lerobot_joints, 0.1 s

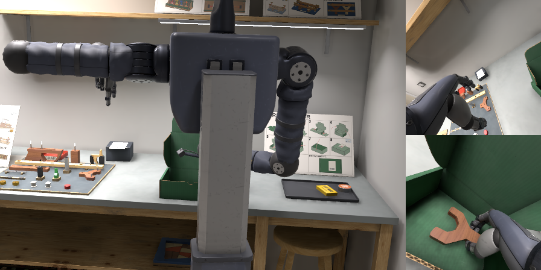R joints 12 5 -51 88 -21 -75 66, 458 -7 875, 0 0 -100, 98 -20 0, 23, tips 16 28 124, 24 65 126, 6 65 125, -10 43 56, -22 41 51. L joints 73 95 -72 132 59 -54 47, 457 362 1236, 18 0 -98, -98 4 -18, 76, tips 16 -1 124, 24 -92 125, 7 -92 125, -10 -41 66, -21 -39 60. Torso joints 901. Base. Camera -1219 166 1504, 97 -9 -23, -9 -100 3
{"right_j1.pos": 11.9, "right_j2.pos": 4.9, "right_j3.pos": -50.8, "right_j4.pos": 87.8, "right_j5.pos": -20.8, "right_j6.pos": -74.7, "right_j7.pos": 65.7, "right_grip.pos": 23, "right_thumb_x.pos": 15.6, "right_thumb_y.pos": 27.5, "right_thumb_z.pos": 124.5, "right_index_x.pos": 23.9, "right_index_y.pos": 65.1, "right_index_z.pos": 125.6, "right_middle_x.pos": 6.3, "right_middle_y.pos": 65.0, "right_middle_z.pos": 125.0, "right_ring_x.pos": -10.0, "right_ring_y.pos": 43.3, "right_ring_z.pos": 55.7, "right_little_x.pos": -21.7, "right_little_y.pos": 41.4, "right_little_z.pos": 50.9, "left_j1.pos": 73.1, "left_j2.pos": 94.7, "left_j3.pos": -72.0, "left_j4.pos": 132.5, "left_j5.pos": 59.4, "left_j6.pos": -53.6, "left_j7.pos": 46.6, "left_grip.pos": 79, "left_thumb_x.pos": 15.6, "left_thumb_y.pos": -1.4, "left_thumb_z.pos": 124.2, "left_index_x.pos": 24.0, "left_index_y.pos": -92.2, "left_index_z.pos": 125.3, "left_middle_x.pos": 6.5, "left_middle_y.pos": -92.4, "left_middle_z.pos": 125.4, "left_ring_x.pos": -9.7, "left_ring_y.pos": -40.5, "left_ring_z.pos": 66.2, "left_little_x.pos": -21.1, "left_little_y.pos": -38.7, "left_little_z.pos": 59.9, "t1.pos": 901.4, "forward.pos": 0.0, "left.pos": 0.0, "turn_left.pos": 0.0}

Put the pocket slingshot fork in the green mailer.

{"right_j1.pos": 11.8, "right_j2.pos": 4.8, "right_j3.pos": -50.8, "right_j4.pos": 86.7, "right_j5.pos": -21.1, "right_j6.pos": -73.7, "right_j7.pos": 66.1, "right_grip.pos": 17, "right_thumb_x.pos": 15.6, "right_thumb_y.pos": 29.0, "right_thumb_z.pos": 124.0, "right_index_x.pos": 23.9, "right_index_y.pos": 64.6, "right_index_z.pos": 125.1, "right_middle_x.pos": 6.3, "right_middle_y.pos": 64.5, "right_middle_z.pos": 124.5, "right_ring_x.pos": -10.1, "right_ring_y.pos": 43.6, "right_ring_z.pos": 55.5, "right_little_x.pos": -21.3, "right_little_y.pos": 41.4, "right_little_z.pos": 50.9, "left_j1.pos": 73.1, "left_j2.pos": 94.8, "left_j3.pos": -72.0, "left_j4.pos": 132.5, "left_j5.pos": 59.4, "left_j6.pos": -53.6, "left_j7.pos": 46.5, "left_grip.pos": 79, "left_thumb_x.pos": 16.0, "left_thumb_y.pos": -1.5, "left_thumb_z.pos": 124.4, "left_index_x.pos": 23.9, "left_index_y.pos": -92.5, "left_index_z.pos": 125.3, "left_middle_x.pos": 6.4, "left_middle_y.pos": -93.0, "left_middle_z.pos": 125.3, "left_ring_x.pos": -9.8, "left_ring_y.pos": -40.3, "left_ring_z.pos": 65.3, "left_little_x.pos": -20.9, "left_little_y.pos": -38.7, "left_little_z.pos": 59.9, "t1.pos": 901.4, "forward.pos": 0.0, "left.pos": 0.0, "turn_left.pos": 0.0}
